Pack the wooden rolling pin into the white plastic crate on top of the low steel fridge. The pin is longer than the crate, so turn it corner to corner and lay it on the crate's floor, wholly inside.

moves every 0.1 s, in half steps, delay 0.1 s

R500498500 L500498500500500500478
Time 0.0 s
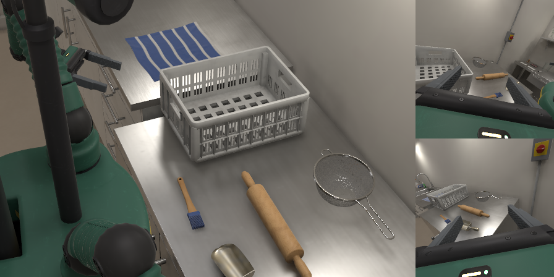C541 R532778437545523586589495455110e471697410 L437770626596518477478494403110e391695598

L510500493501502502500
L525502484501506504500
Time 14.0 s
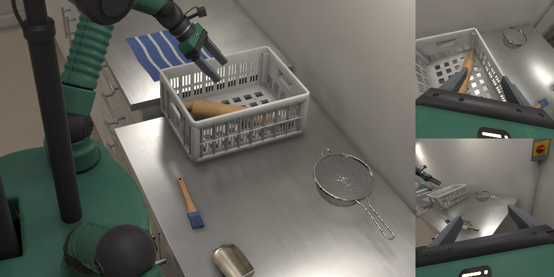C541 R532778437545523586589495455110e471697410 L514785656566573485478500402082e439697605

hold
hold
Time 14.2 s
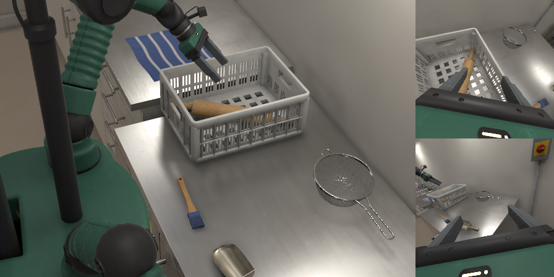C541 R532778437545524586589495455110e471697410 L514785657566573485478500403082e439697605

hold
L497498502
hold
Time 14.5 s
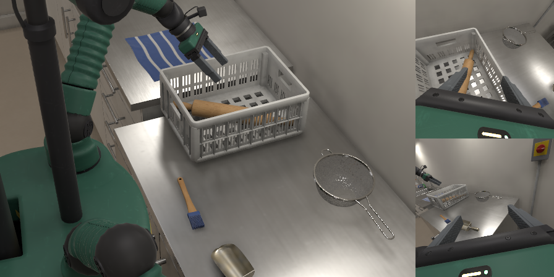C541 R532778437545524586589495455110e471697410 L514785657566573485478500403082e439697605

hold
hold
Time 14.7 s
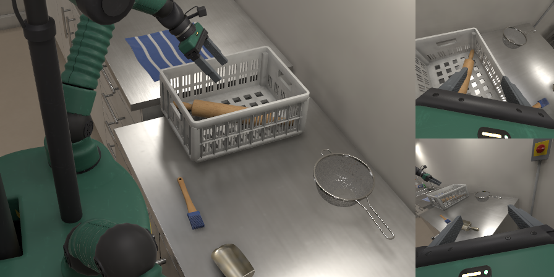C541 R532778437545524586589495455110e471697410 L514785657566573485478500403082e439698606

hold
hold
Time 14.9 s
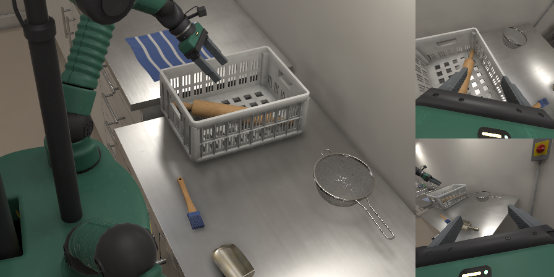C541 R532778437545524586589495455110e471697410 L514785657566573485478500403082e439698606

hold
hold
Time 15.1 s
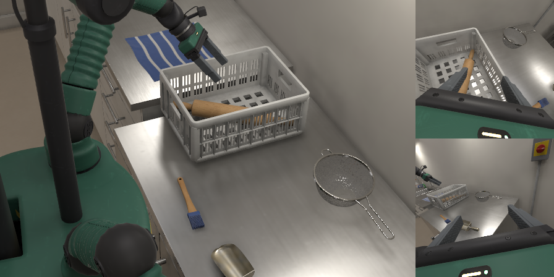C541 R532778437545524586589495455110e471697410 L514785657566573485478500403082e439698606

hold
hold
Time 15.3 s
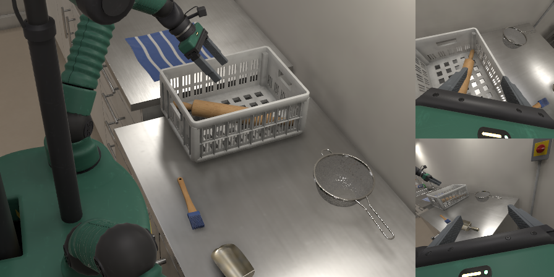C541 R532778437545524586589495455110e471697410 L514785657566573485478500403082e439698606

hold
hold
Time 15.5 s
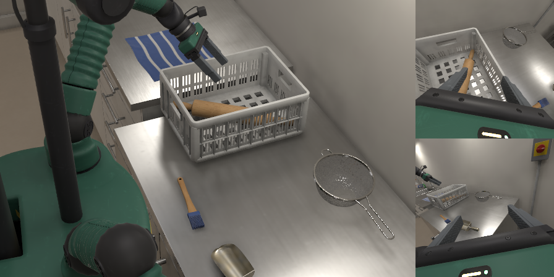C541 R532778437545524586589495455110e471697410 L514785657566573485478500403082e439698606

done
